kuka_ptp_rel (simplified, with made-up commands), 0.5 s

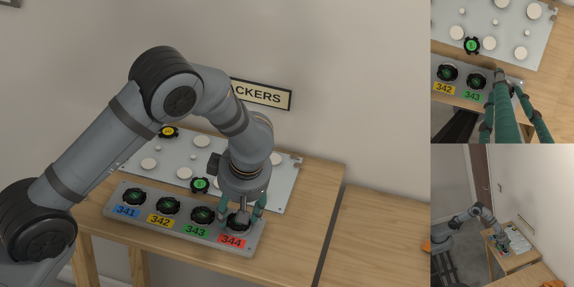R joints 4 38 46 101 21 36 -136, 578 -224 42, 24 13 -96, 85 -51 14, 63. Torso joints 856. Base. Camera -305 -474 1104, 69 23 -69, 33 -94 1

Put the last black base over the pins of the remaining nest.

PTP_REL {A1 -0.13, A2 0.16, A3 1.64, A4 -0.43, A5 1.32, A6 -1.13, A7 -1.24}
GRIP(60.2)
